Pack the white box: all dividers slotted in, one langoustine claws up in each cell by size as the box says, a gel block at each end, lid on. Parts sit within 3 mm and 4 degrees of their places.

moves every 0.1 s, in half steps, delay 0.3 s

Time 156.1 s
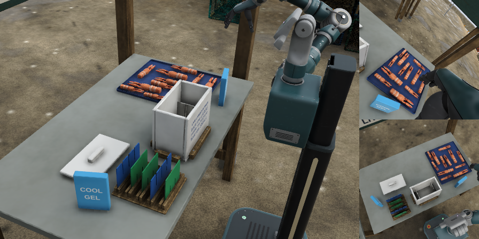C535 R577666671500600499407500536096t515488623i521606624m504606625r487607622l472604602e675647647

R499500497
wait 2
Re502498501
hold
Re506492501
Re506492501
Re507488499
Re507488499
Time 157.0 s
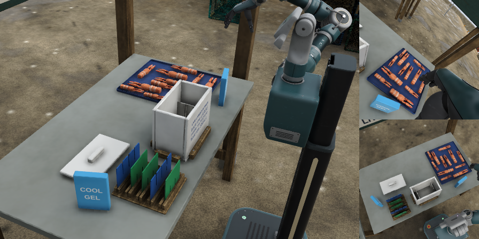C535 R577666671500600499407500536096t515488623i521606624m504606625r487607622l472604602e676646647

Re507482499
Re509480500
R500502500e508478498
Re509474496
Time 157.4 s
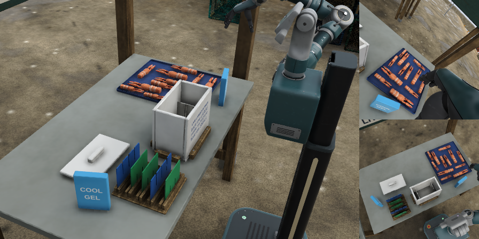C535 R577666671500600499407500536096t515488623i521606624m504606625r487607622l472604602e677643647

Re509472496
Re508468498
Re508466498
Re507464495
